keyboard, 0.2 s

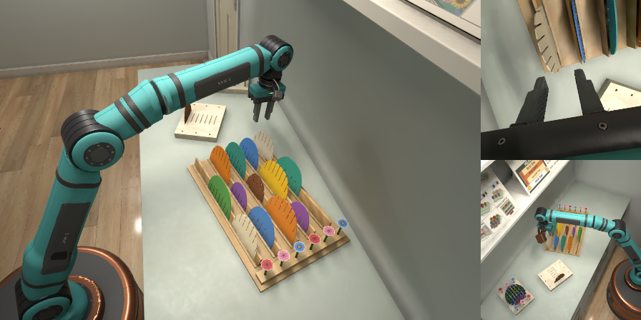R 86 625 830, -11 99 -5, -89 -12 -45, 35. Base. Camera 792, 1 71 70, 100 -2 0

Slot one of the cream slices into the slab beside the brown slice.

> d8 f14 s6 q1
